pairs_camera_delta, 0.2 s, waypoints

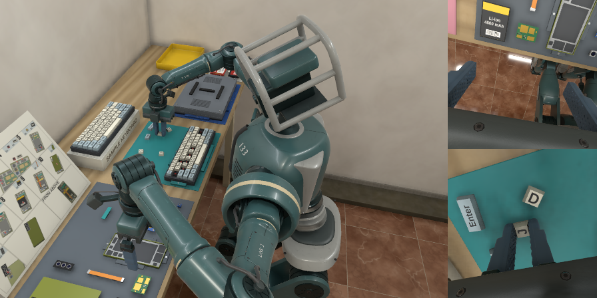R -249 -66 1439, -4 77 64, 96 20 -18, 18. L -177 206 812, -4 77 64, 22 -61 76, 110. Base. Camera 887, 4 -77 -64

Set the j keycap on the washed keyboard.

R: position x=+1 y=+0 z=+0 rotation rx=+0.0 ry=+0.1 rz=-0.1 grip=-3 | L: position x=+0 y=+0 z=+0 | base forward=+0 left=+0 turn_left=+0.0
